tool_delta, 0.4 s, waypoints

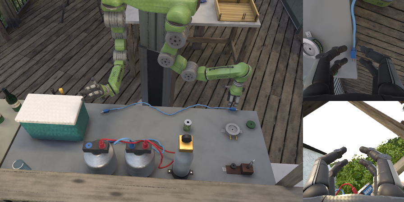R -346 887 757, -39 -62 -68, -80 59 -8, 30, tips 18 -23 147, 18 23 147, -18 23 147, -18 -23 147. L 505 1164 918, -4 99 -13, 19 14 97, 31, tips 18 24 147, 18 -23 147, -18 -23 146, -18 23 147. Base. Camera 2033, -1 78 62, 100 1 0

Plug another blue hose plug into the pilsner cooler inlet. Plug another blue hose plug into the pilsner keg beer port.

R500501500500500500501i500501500m500501500r500499500 L500502506499500503499t500500500i500500500m500500500r500500500 B500500500
